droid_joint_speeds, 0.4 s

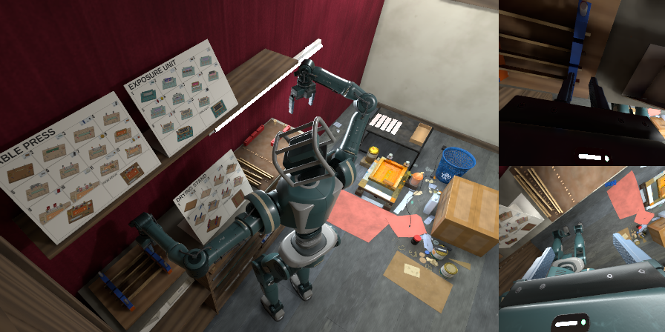R joints 163 35 -129 84 -38 108 -143, 372 -238 498, 0 0 -100, 0 -100 0, 110. L joints 84 105 -86 89 -89 88 2, 274 638 141, 0 1 -100, 30 -95 -1, 28. Torso joints 426. Base. Camera -537 627 1430, 57 -35 -74, -54 -84 -1

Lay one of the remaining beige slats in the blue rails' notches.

[0.00, -0.01, 0.00, -0.01, 0.00, 0.00, 0.00, 0.00, 0.08, 0.17, 0.24, 1.03, 0.09, 0.28, 0.62, 0.77, -0.002, 0.000, 0.000, 0.000]
